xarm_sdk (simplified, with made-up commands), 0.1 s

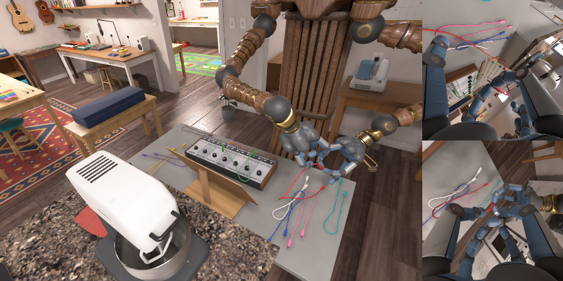R 627 221 308, -44 37 -82, 2 91 41, 52, tips 0 -36 179, 35 0 179, 0 36 179, -36 0 179. L 571 268 202, 62 -53 -58, 65 76 0, 3, tips 0 11 163, 122 0 174, 0 -12 163, -123 0 173. Base. Camera 1343 326 879, -62 -51 -59, -58 81 -9
right.set_servo_cartesian([626.6, 221.1, 308.4, 153.5, -23.9, -169.6])
right.set_gripper_position(225)
right.move_thumb(0.0, -35.7, 178.7)
right.move_index(35.4, -0.2, 179.0)
right.move_middle(0.1, 35.6, 179.1)
right.move_ring(-35.9, 0.2, 179.1)
left.set_servo_cartesian([570.8, 267.9, 202.2, 179.7, 54.7, 139.2])
left.set_gripper_position(15)
left.move_thumb(0.0, 10.6, 163.0)
left.move_index(122.4, 0.0, 173.8)
left.move_middle(0.4, -12.4, 163.3)
left.move_ring(-123.3, 0.1, 173.4)
base.move(0.0, 0.0, 0.0)

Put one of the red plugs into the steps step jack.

right.set_servo_cartesian([605.7, 238.8, 270.4, 153.5, -24.0, -169.6])
right.set_gripper_position(224)
right.move_thumb(0.0, -36.1, 179.0)
right.move_index(36.4, -0.2, 179.2)
right.move_middle(0.1, 35.7, 179.0)
right.move_ring(-36.0, 0.2, 179.1)
left.set_servo_cartesian([570.9, 268.7, 202.3, 179.9, 54.7, 139.5])
left.set_gripper_position(0)
left.move_thumb(0.0, -9.4, 144.0)
left.move_index(121.4, 0.0, 174.8)
left.move_middle(-0.6, 18.6, 133.3)
left.move_ring(-121.3, 0.1, 174.4)
